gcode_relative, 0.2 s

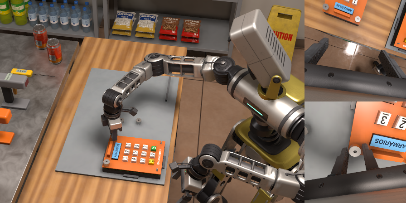R 487 -383 67, 0 0 -100, 35 94 0, 31. L 540 64 234, 33 -27 -90, -64 -77 0, 110. Base. Camera 1146 654 1472, -45 -55 -70, -79 61 3

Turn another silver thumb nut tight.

T1 G91 G1 X0.0 Y0.0 Z0.0 A0.0 B0.0 C17.5 S17.7
